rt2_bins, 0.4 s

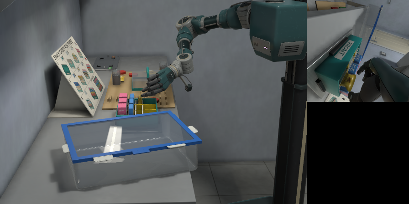R 557 -107 105, 89 -25 -39, 27 96 0, 34, tips 16 13 124, 15 80 125, 6 44 74, -10 41 66, -22 39 59. Base. Camera 976 1500 644, -26 -91 -33, -96 28 -2

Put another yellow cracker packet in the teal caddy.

0 128 128 132 128 128 128 167 128 128 128 128 128 128 128 128 128 128 128 128 128 128 128 128 128 128
